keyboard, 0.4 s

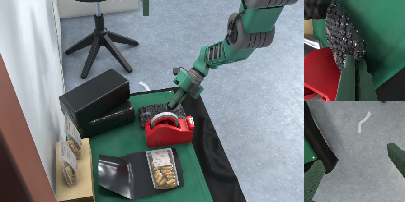R -32 739 1271, 0 100 0, -8 0 100, 104. L 61 973 928, -61 60 -51, 62 77 16, 3. Base. Camera 1005, 0 71 71, 100 1 0

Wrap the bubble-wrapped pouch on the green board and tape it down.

L> a6 f2 s2 z30
